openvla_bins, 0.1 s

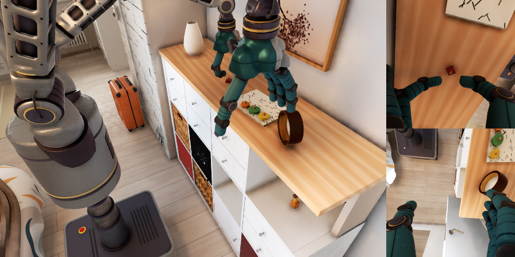R 178 -46 753, 8 77 64, 86 -38 35, 202, tips 0 -119 232, 37 116 235, 0 116 235, -37 116 235. L 188 -300 1361, 12 74 66, -72 52 -45, 46, tips 0 39 208, 37 -164 206, 0 -36 210, -37 -164 207. Camera 1834, -7 -77 -64

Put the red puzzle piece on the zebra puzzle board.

128 128 128 128 128 128 255 128 128 128 128 128 128 128 128 128 128 128 128 128 128 128 127 117 120 58 128 128 128 128 128 128 128 128 128 128 128 128
